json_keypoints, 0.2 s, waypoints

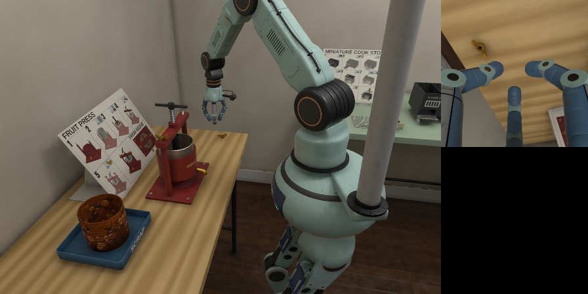R 292 -436 931, 1 1 -100, 88 48 1, 31, tips 0 -23 146, 20 11 146, -20 12 147. Base. Camera 291 763 1506, -2 -86 -51, -100 3 -2
{"arm": {"points": [290.8, -436.8, 1050.7, 269.4, -448.1, 930.5, 313.8, -423.7, 931.0], "thumb": [0.0, -23.5, 146.5], "index": [20.3, 11.4, 146.3], "middle": [-20.2, 11.7, 146.7]}, "base": [0.0, 0.0, 0.000]}

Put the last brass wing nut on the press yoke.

{"arm": {"points": [275.8, -470.8, 1015.7, 253.8, -483.7, 895.7, 298.5, -458.7, 895.8], "thumb": [0.0, -23.7, 146.8], "index": [19.7, 11.4, 146.5], "middle": [-20.7, 11.7, 146.6]}, "base": [-0.1, 0.1, 0.000]}
